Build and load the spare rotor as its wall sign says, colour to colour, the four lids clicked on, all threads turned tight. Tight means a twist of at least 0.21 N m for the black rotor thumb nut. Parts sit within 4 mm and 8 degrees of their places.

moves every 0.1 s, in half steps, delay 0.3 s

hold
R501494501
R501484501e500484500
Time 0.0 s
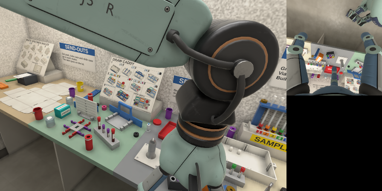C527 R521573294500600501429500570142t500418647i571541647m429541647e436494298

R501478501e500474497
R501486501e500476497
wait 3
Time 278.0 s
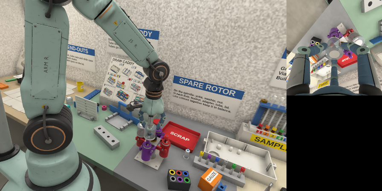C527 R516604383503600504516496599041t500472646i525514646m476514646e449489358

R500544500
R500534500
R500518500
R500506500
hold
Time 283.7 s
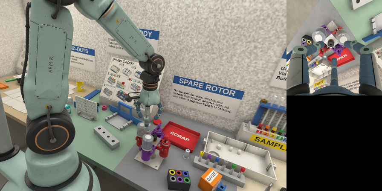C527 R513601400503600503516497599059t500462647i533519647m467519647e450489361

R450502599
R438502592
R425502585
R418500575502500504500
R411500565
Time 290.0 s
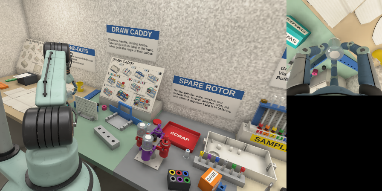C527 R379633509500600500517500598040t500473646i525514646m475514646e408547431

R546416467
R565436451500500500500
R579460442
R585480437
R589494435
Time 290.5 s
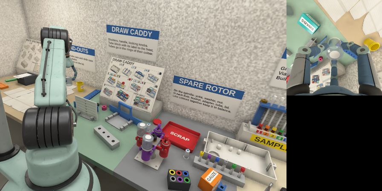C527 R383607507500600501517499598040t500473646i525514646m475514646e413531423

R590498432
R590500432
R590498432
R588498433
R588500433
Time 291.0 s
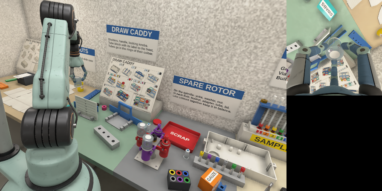C527 R407600488499600502517498598040t500473646i525514646m475514646e427509407

R589500435497500499500
R590498434
R590498432
R588500433
R587500436
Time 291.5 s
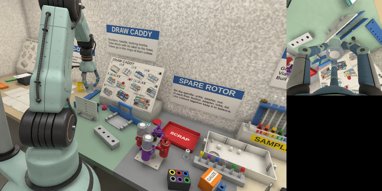C527 R429600471499600502517499598040t500473646i525514646m475514646e438498392

R589500435498500496500
R590498432
R588498433
R590500434497500499500
R589500437
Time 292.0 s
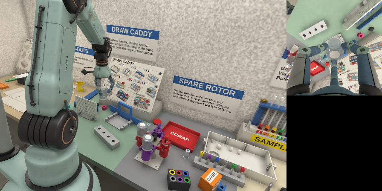C527 R455600451500600501517499598040t500473646i525514646m475514646e445492377

R590498434
R590498432
R590500434
R590500434
R590500434496500497500
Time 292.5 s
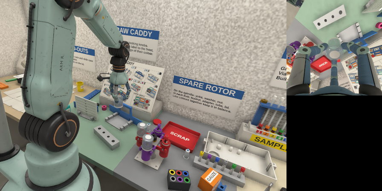C527 R477599435499600501517499599040t500473646i525514646m475514646e447490367

R590500434
R591500436
R591498436
R590500434
R590502434
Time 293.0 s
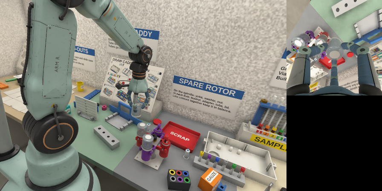C527 R503599414500600500517500599040t500473646i525514646m475514646e450490364

R589504437
R582510440
R561516457
R537518475
R517512490
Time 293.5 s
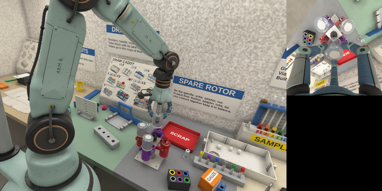C527 R527600396500600500517500599040t500473646i525514646m475514646e460491365

hold
R501500502499500498500
hold
R500502500
R500512500t500519492m527486486
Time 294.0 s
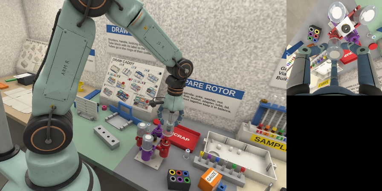C527 R536603389500600500517500599040t500473646i525514646m475514646e467493365

R499526498
R499542498502500499500
R500552500
R500548500
R498538501
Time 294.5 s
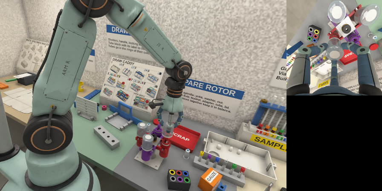C527 R536606389501600500517500599040t500473646i525514646m475515646e468494366

R498520501
R500506500
hold
hold
R500502500
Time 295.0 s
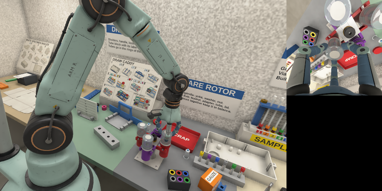C527 R536616389501600500517500599040t500473646i525514646m475515646e473497368

R500504500
R499508498
R499510498
R502510499
R500510500
R500510500
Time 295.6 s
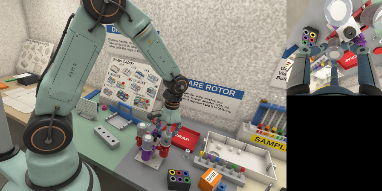C527 R536617389501600500517499599040t500473646i525514646m475515646e474497368

R500512500
R500516500
R500520500
R498524501m526485486
R498526501
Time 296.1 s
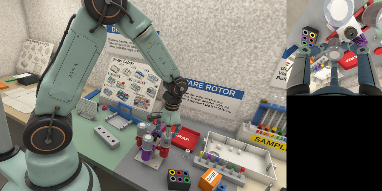C527 R536619389502600500517499599040t500473646i525514646m475514646e475497369

R503502501500500500500
R501500502
hold
hold
R500504500
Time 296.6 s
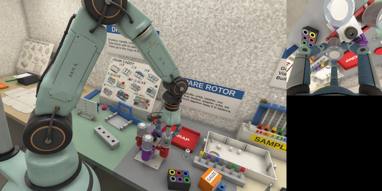C527 R536619389502600500517499599040t500473646i525514645m475514646e475497369

hold
hold
hold
R500500500
hold
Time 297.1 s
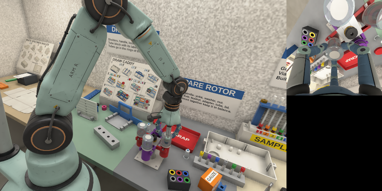C527 R536619389502600500517499599040t500473646i525514645m475514646e475497369

hold
hold
Rt500512495i484491493m516491493
Rt500502499i497498499m503498499
Rt500498500i501501500m499501500
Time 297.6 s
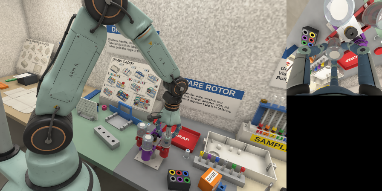C527 R536619389502600500517499599040t500473646i525514645m475514646e475497369

Rt500497500i503502500m497502500
Rt500494500i504503500m496503500
Rt500493501i505503501m495503501
Rt500495501i503502501m497502501
hold
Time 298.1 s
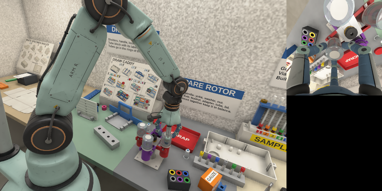C527 R536619389502600500517499599047t500470646i528515646m472516646e475497369

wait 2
R498486501t500498500i502501500m499501500
R495466504
R485444520
R474432539m499500500
R458448565m499500500
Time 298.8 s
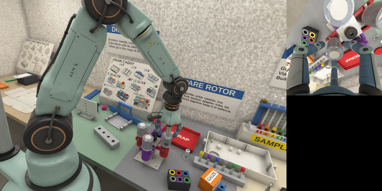C527 R536618389502600500517499598057t500463647i531518646m469518647e474497368

R445476584499500503500
R438492592
R437498590
R432500588
R428502586
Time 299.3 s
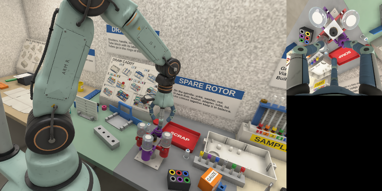C527 R527605402502600500517500599060t500462647i533519646m467519647e463493368

R424502581
R420502578
R416500574
R411500569
R408502562
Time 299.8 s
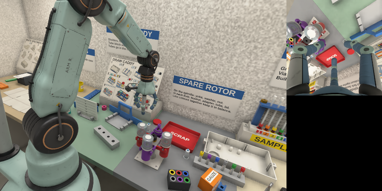C527 R509605426502600499517501599060t500462647i533519646m467519647e458493374

R405502557
R400500550502500504500
R397500545
R396500537
R393500532
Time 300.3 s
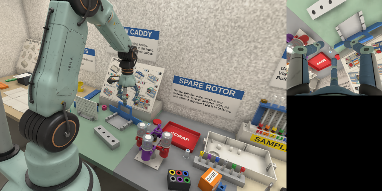C527 R485605444502600499517501599060t500462647i533519646m467519647e453494379

R394500524
R391500517
R390500511
R389500505
R391500499
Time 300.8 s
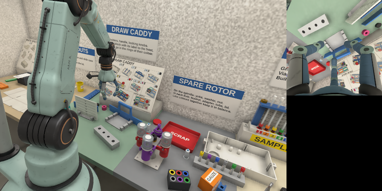C527 R456605454501600499517500598060t500462647i533519646m467519647e445494383

R389500496
R388500489
R388500485502500504500
R391500481
R392500479
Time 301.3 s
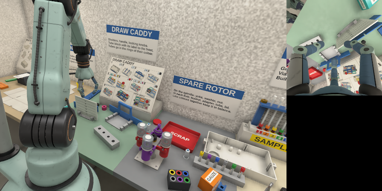C527 R429604455501600499517500598060t500462647i533519646m467519647e437494384

R390500475499500503500
R394504473
R398518473
R408540475
R439570483
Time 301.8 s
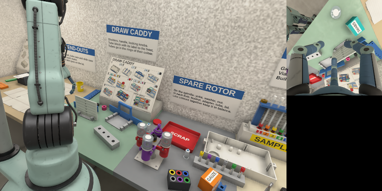C527 R400604451501600500517500598060t500462647i533519646m467519647e428495384

R470596492
R492606497
R500602500
R502578499
R500550500
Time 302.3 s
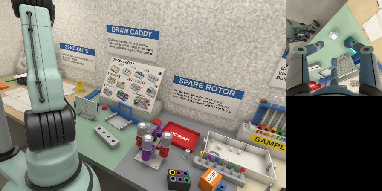C527 R377619445500600500517500598060t500462647i533519646m467519647e416501391

R500524500
hold
hold
hold
R502510499
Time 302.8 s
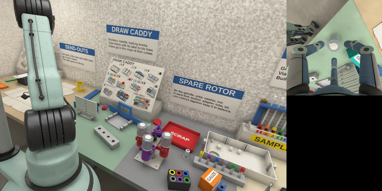C527 R376637445500600500518500598060t500462647i533519646m467519647e410508400

R504522498
R504534500
R502540499
R500534500
R500524500
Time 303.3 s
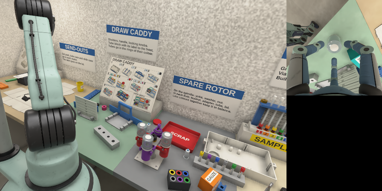C527 R377640445500600500517500598060t500462647i533519646m467519647e410509401

R500510500
hold
hold
Rt500512500i490495500m511494500
hold
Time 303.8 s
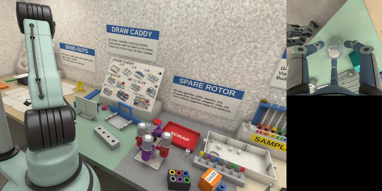C527 R377646445500600500518500598060t500462647i533519646m467519647e407513405

Rt500513500i489494500m511494500
Rt500503498i496497498m505497498
Rt500511495i485491493m515491493
Rt500519491i476486487m524486486
Rt500522490i473485486m526485485
Rt500521491i474485486m525486486
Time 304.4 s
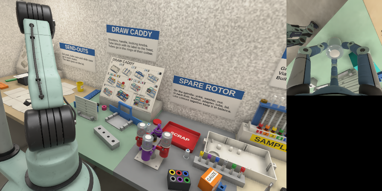C527 R377646445500600500517500598043t500471648i527516647m475515648e407513405

hold
hold
R500484500
R500464500
R500434500
R500410500
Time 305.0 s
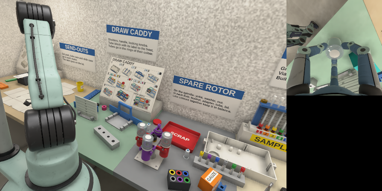C527 R377646445500600500517500598041t500472646i526515646m476514646e407513405

R501394502
R503390501
R511392504
R521396507
R545414516
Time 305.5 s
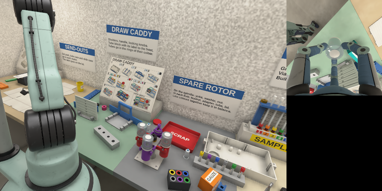C527 R377627445500600500517500598041t500472646i526515646m476514646e414503395

R569432522
R591458527
R601482529
R602496528
R606500527
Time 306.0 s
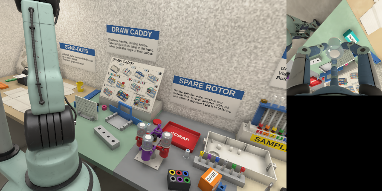C527 R384604447499600500517500598041t500472646i526515646m476514646e425495383

R609502523
R609502519
R608502512
R606500509
R609500505
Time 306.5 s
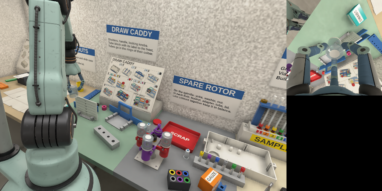C527 R415599454499600500517500598041t500472646i526515646m476514646e435494382

R611502500
R610502494
R608500488
R605500483
R607500477
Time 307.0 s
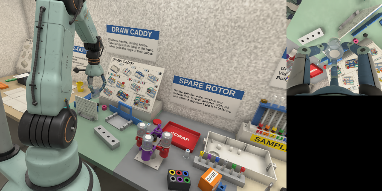C527 R442600456499600500517500599041t500472646i526515646m476514646e443493381

R605500469
R604502463
R600502459i475484486m524485487
R598502455
R596500450
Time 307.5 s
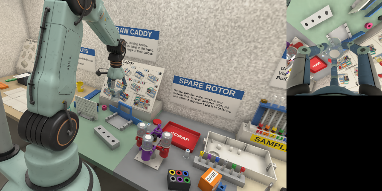C527 R473600450499600500517500599041t500472646i526515646m476514646e450493379

R592500442497500499500
R588500438
R587500436
R587500431
R583502429
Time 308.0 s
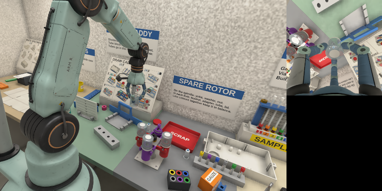C527 R500600437498600500517500599041t500472646i526514646m476514646e456494376

R579506429
R572510432
R550516452
R529520473
R513514489
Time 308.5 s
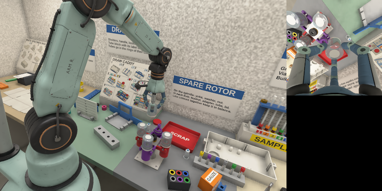C527 R520600420498600500517500599041t500472646i526514646m476514646e463494373

hold
hold
hold
R499512498
R498526496
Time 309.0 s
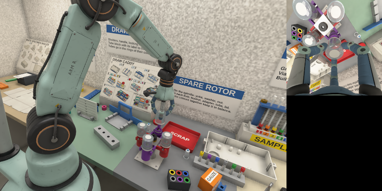C527 R530604411499600500517500599041t500472646i526514646m476514646e468496372

R498540496
R499546498
R500544500
R500534500
R500518500
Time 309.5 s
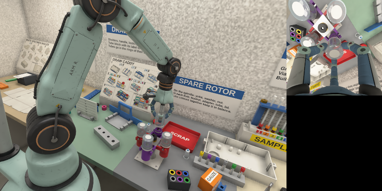C527 R530607410499600500517500599041t500472646i526514646m476514646e469497374

hold
hold
hold
R500502500
R500506500499500498500
R498508501
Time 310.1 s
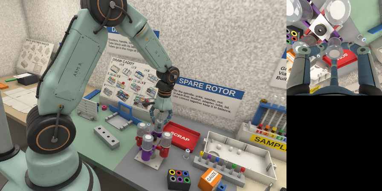C527 R530616410499600500517500598041t500472646i526514646m476514646e473499376

R498508501
R500510500
R500512500
R500512500
R499512498
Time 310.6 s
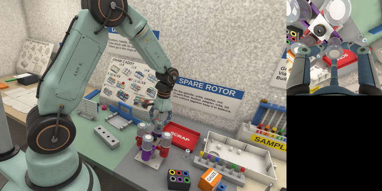C527 R530618410500600499517501598041t500472646i526514646m476514646e473499376

R499516498
R500520500
R500524500i475486488m525486487
R498526501
R501502502500500500500
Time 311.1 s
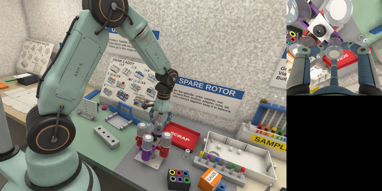C527 R530619410500600500517500598040t500472646i525514645m476513646e474499377

R501500502
hold
hold
hold
hold
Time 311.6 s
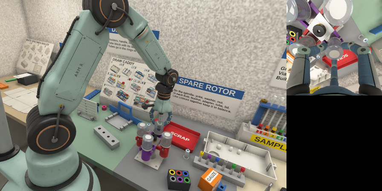C527 R530619410500600500517500598040t500472646i525515645m476513646e474499377

hold
hold
R500500500
hold
hold
